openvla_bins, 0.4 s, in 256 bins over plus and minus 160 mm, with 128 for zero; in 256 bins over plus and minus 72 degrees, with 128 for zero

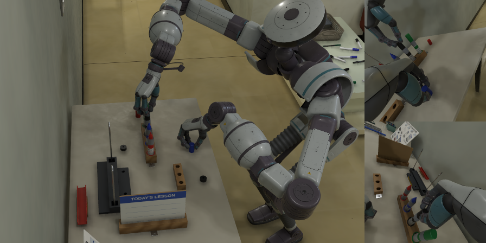R -144 -47 2006, -5 78 62, -63 46 -63, 12, tips 22 41 152, 34 71 154, 9 74 154. L 43 96 2048, -5 78 62, 93 25 -25, 13, tips 21 -41 153, 34 -75 155, 8 -75 154. Base. Camera 1384, 4 -78 -62

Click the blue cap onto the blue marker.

128 131 130 128 128 128 0 125 102 138 131 139 133 129 141 134 128 128 128 128 128 128 0 128 128 128 128 128 128 128 128 128 128 128 128
